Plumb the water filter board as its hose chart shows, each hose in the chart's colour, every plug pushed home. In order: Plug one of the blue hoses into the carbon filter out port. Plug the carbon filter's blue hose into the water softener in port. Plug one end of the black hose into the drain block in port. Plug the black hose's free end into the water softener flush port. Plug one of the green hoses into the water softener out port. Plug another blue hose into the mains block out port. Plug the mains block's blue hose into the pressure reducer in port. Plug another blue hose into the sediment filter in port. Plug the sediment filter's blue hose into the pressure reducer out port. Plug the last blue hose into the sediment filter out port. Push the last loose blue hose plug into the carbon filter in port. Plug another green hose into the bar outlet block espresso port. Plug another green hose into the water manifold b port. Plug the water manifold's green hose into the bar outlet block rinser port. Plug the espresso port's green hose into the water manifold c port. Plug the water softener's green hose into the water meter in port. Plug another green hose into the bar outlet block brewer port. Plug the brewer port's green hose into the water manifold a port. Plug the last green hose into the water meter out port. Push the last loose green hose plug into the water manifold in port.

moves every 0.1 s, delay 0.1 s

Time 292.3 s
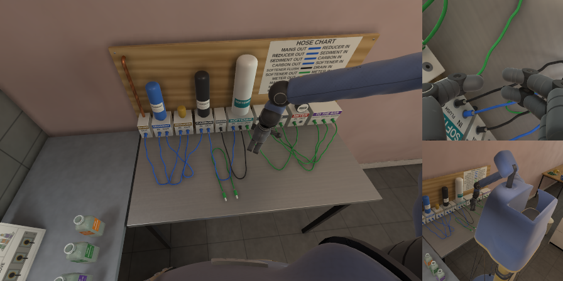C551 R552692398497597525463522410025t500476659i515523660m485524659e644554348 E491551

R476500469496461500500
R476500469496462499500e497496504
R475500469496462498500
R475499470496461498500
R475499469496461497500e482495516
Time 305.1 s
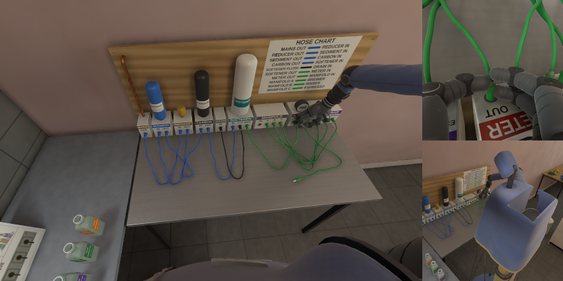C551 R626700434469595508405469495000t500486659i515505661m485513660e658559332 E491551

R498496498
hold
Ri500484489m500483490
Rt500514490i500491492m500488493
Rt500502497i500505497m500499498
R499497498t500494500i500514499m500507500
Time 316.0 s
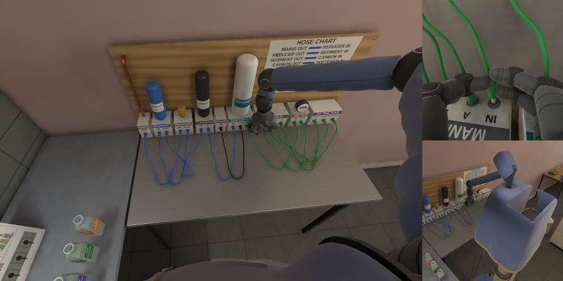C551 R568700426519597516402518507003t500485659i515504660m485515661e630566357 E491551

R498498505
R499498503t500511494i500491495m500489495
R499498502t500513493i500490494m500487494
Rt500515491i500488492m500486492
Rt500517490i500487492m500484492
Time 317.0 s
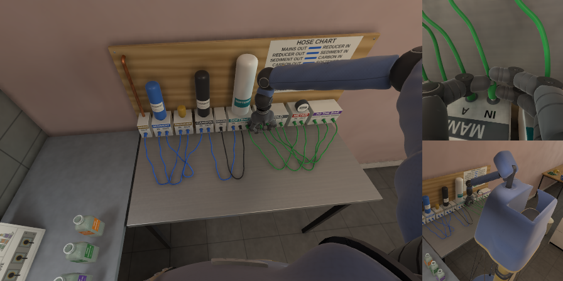C551 R568700428519597517402518507002t500485658i515504660m485515661e629566358 E491551

R498497502t500515491i500488493m500485492
R498497504t500517489i500486491m500484491
R497497506t500519488i500485490m500482490
R497497508t500520487i500484489m500481489
R497497510501500500500
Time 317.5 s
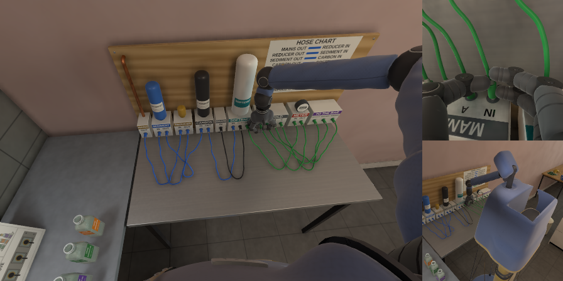C551 R567700429519597516402518507002t500485659i515504660m485515661e628566359 E491551

R497497511
R497498510
R497497510
R497497509
R498497503
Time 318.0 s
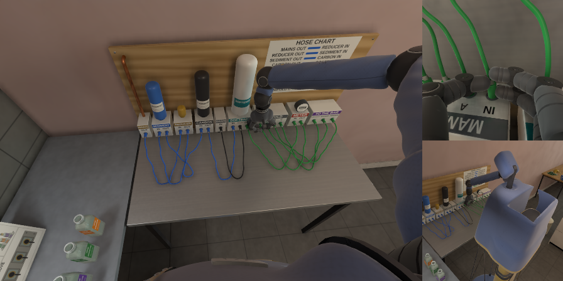C551 R567700431519597517402518506002t500485659i515504660m485515661e627567360 E491551

R498497498e499497501
R498497497
hold
R498497498
hold
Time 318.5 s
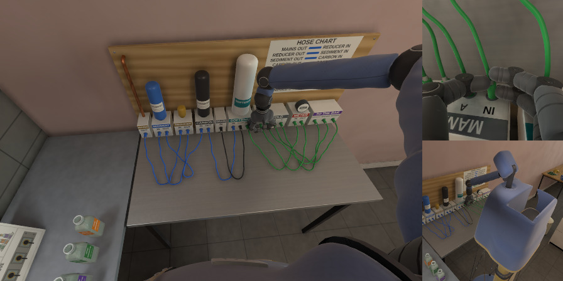C551 R567700429519597517402518506001t500485659i515504660m485514661e628565358 E491551

hold
Rt500514491i500491493m500487492
Rt500502497i500505498m500497496
Rt500494500i500515500m500505498
Rt500493501i500516500m500506499
Rt500493501m500506500
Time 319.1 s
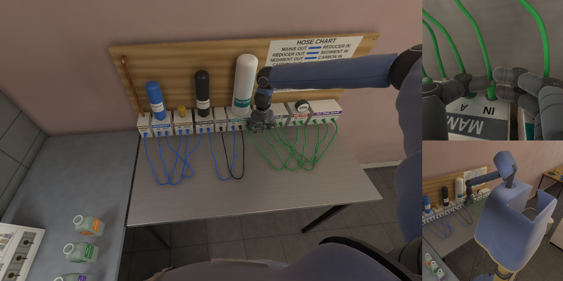C551 R567700429519597517402518506010t500482658i515512659m485516660e628565358 E491551

Rt500497500i500505500m500505500
Ri500501500m500504500
R499497498t500498500i500502500m500506500
R497489494t500489501i500511500m500515500
R496478490t500485504i500519508m500525508
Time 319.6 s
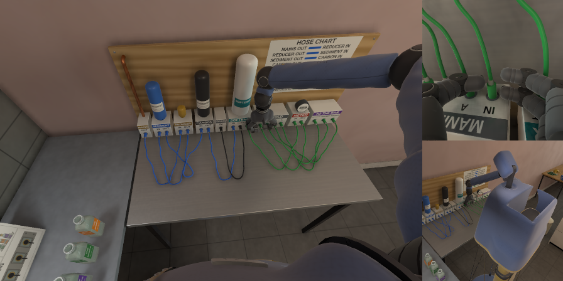C551 R567699429519597517402518507023t500477659i515521660m485523660e628565358 E491551

R497467484499500500500t500483509i500517509m500518509
R498460480498499501500m500508507
R501452476497497503500m500499503e522477486
R504446473495496505500m500497501e527474481
R505444472494496505500e528476479
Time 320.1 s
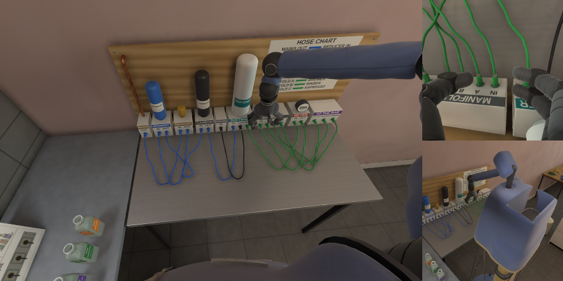C551 R567675417514598514401514502061t500458668i515540669m485542669e639553351 E491551

R505443472494496505500
R504443472494496505500t500500499
R505445472493496504500e522479479
R505447473493497504500e518480481
R503450475494497504500e515476482
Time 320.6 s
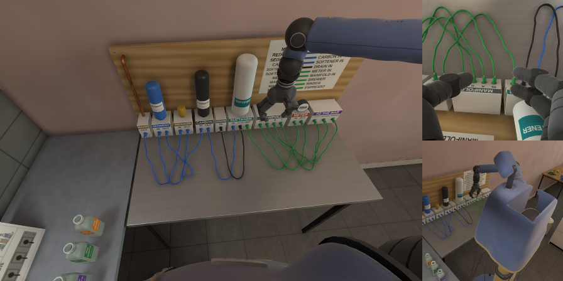C551 R569649404505600507400505495060t500458668i515540669m485541669e650544341 E491551

R502460479495497503500e510475486
R502470485496498502500e506481490
R501483492e504489494
R500494497498500500500
hold
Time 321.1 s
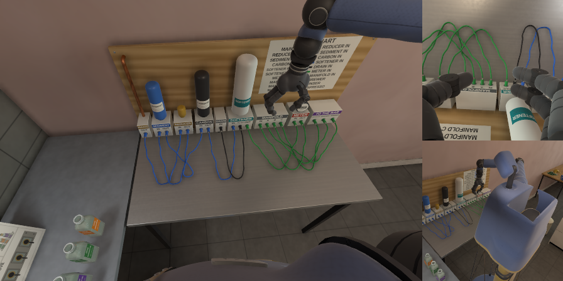C551 R570634397500600501400500491060t500458667i515540669m485541669e655533335 E491551

hold
hold
hold
R498497497
R498497497
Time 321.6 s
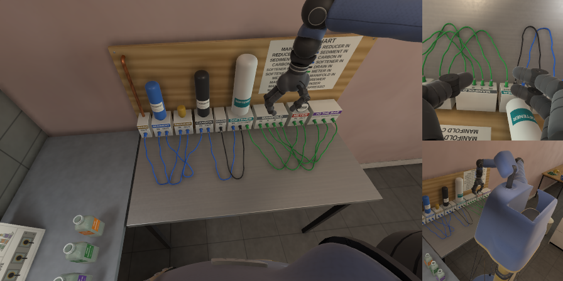C551 R570634397500600500400500491060t500458667i515540669m485541669e655533335 E491551

hold
hold
hold
hold
hold
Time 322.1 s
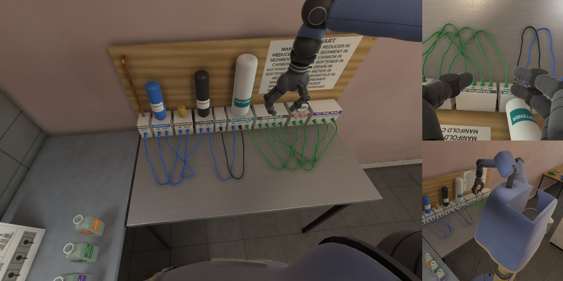C551 R570634396500600500400500491060t500458667i515540669m485541669e655533335 E491551

hold
hold
hold
hold
hold
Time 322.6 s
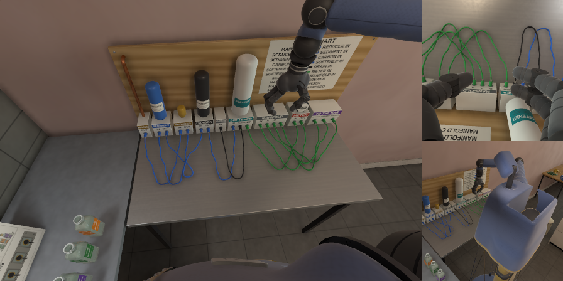C551 R570634396500600500400500491060t500458667i515540669m485541669e655533335 E491551

done
